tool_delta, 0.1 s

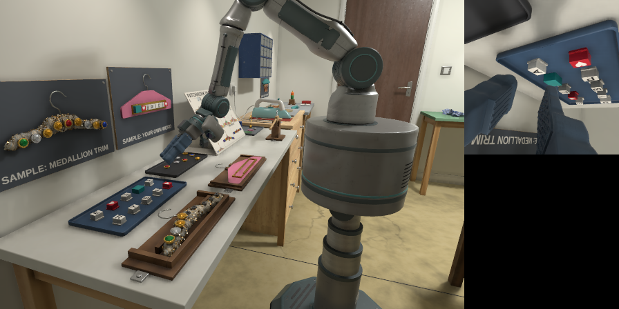R -207 269 849, -60 64 -48, 51 -15 -84, 26. Base. Camera 350, 0 29 96, 100 0 0

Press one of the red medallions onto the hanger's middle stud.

R510446490507499504500 B500500500
